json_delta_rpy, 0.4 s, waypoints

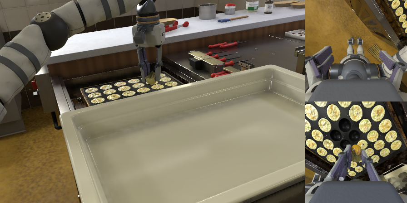R 508 -412 108, -1 0 -100, 4 -100 0, 24. L 281 -13 294, 0 0 -100, 0 -100 0, 120. Camera -220 -730 394, 83 37 -43, 37 -92 -7

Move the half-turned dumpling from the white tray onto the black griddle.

{"right": {"position": {"x": 26.6, "y": 7.9, "z": -60.5}, "rotation": {"roll": 0.2, "pitch": -0.7, "yaw": 0.0}}, "left": {"position": {"x": -0.2, "y": 0.0, "z": 0.0}}}
